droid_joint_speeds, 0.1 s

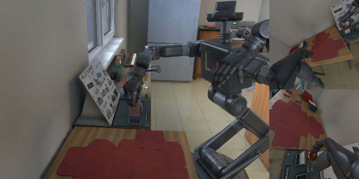R joints 94 11 -85 75 69 -60 28, 595 80 123, -1 -1 -100, 76 65 -1, 32, tips 15 22 124, 24 69 125, 6 68 125, -10 43 56, -22 42 51. L joints -43 84 100 121 96 -101 26, 329 429 334, 0 0 -100, -100 0 0, 96, tips 15 12 123, 21 -106 124, 4 -106 125, -13 -107 122, -28 -104 102. Torso joints 200. Base. Camera 922 1155 630, -27 -89 -36, -96 28 2

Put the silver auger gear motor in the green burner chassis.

[-0.03, -0.03, -0.10, -0.04, -0.03, 0.11, 0.04, 0.82, 0.000, 0.000, 0.000, 0.000, 0.000, 0.000, 0.000, 0.000, 0.000, 0.000, 0.000, 0.000, 0.000, 0.000, 0.000, 0.02, 0.02, 0.03, -0.02, 0.01, -0.03, 0.00, 0.00, 0.000, 0.000, 0.000, 0.000, 0.000, 0.000, 0.000, 0.000, 0.000, 0.000, 0.000, 0.000, 0.000, 0.000, 0.000, -0.011, 0.000, 0.000, 0.00]
